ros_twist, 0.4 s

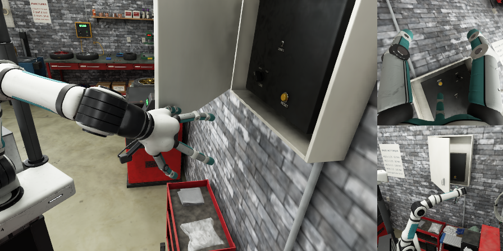R 640 269 1519, 12 82 -55, -7 56 82, 158, tips 0 -90 147, 86 -28 147, 53 73 147, -53 73 147, -85 -28 147. Camera 930 -168 1823, -48 76 -44, 83 56 5

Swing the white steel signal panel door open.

twist: {linear: {x: -0.190, y: 0.077, z: 0.030}, angular: {x: -0.24, y: -0.30, z: 0.26}}
gripper: {position: 0.158}
thumb: {thumb_x: 0.000, thumb_y: 0.000, thumb_z: 0.000}
index: {index_x: 0.000, index_y: 0.000, index_z: 0.000}
middle: {middle_x: 0.000, middle_y: 0.000, middle_z: 0.000}
ring: {ring_x: 0.000, ring_y: 0.000, ring_z: 0.000}
little: {little_x: 0.000, little_y: 0.000, little_z: 0.000}
